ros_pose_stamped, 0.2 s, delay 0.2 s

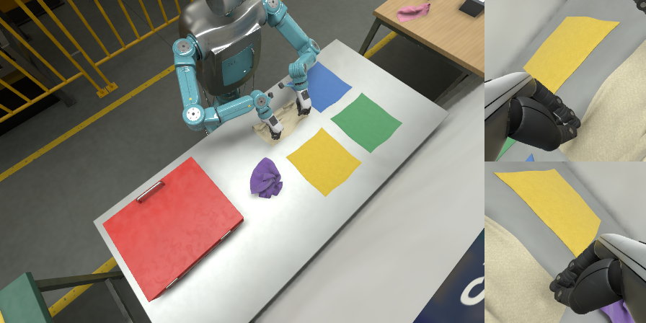R 554 -89 46, -3 -1 -100, 99 11 -3, 0, tips 12 44 122, 23 49 125, 2 51 126. L 544 99 48, -2 0 -100, -99 11 2, 0, tips 14 -44 123, 24 -51 126, 2 -51 126. Base. Camera 924 -526 1039, -33 21 -92, 61 79 -4
right_pose: {position: {x: 0.5540, y: -0.0889, z: 0.0462}, orientation: {x: -0.666, y: -0.746, z: 0.012, w: 0.009}}
right_gripper: {position: 0.0000}
right_thumb: {thumb_x: 0.0122, thumb_y: 0.0436, thumb_z: 0.1222}
right_index: {index_x: 0.0228, index_y: 0.0486, index_z: 0.1251}
right_middle: {middle_x: 0.0023, middle_y: 0.0513, middle_z: 0.1256}
left_pose: {position: {x: 0.5437, y: 0.0986, z: 0.0476}, orientation: {x: 0.667, y: -0.745, z: -0.009, w: 0.007}}
left_gripper: {position: 0.0000}
left_thumb: {thumb_x: 0.0138, thumb_y: -0.0442, thumb_z: 0.1227}
left_index: {index_x: 0.0235, index_y: -0.0513, index_z: 0.1260}
left_middle: {middle_x: 0.0023, middle_y: -0.0506, middle_z: 0.1258}
base: {forward: 0.0000, left: 0.0000, turn_left: 0.000}

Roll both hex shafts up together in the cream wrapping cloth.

right_pose: {position: {x: 0.5568, y: -0.0902, z: 0.0449}, orientation: {x: -0.578, y: -0.816, z: 0.010, w: 0.008}}
right_gripper: {position: 0.0565}
right_thumb: {thumb_x: 0.0132, thumb_y: 0.0096, thumb_z: 0.1229}
right_index: {index_x: 0.0246, index_y: 0.0822, index_z: 0.1271}
right_middle: {middle_x: 0.0019, middle_y: 0.0796, middle_z: 0.1267}
left_pose: {position: {x: 0.5461, y: 0.1016, z: 0.0464}, orientation: {x: 0.578, y: -0.816, z: -0.006, w: 0.006}}
left_gripper: {position: 0.0562}
left_thumb: {thumb_x: 0.0141, thumb_y: -0.0106, thumb_z: 0.1238}
left_index: {index_x: 0.0232, index_y: -0.0839, index_z: 0.1268}
left_middle: {middle_x: 0.0027, middle_y: -0.0805, middle_z: 0.1269}
base: {forward: -0.0002, left: 0.0000, turn_left: 0.000}
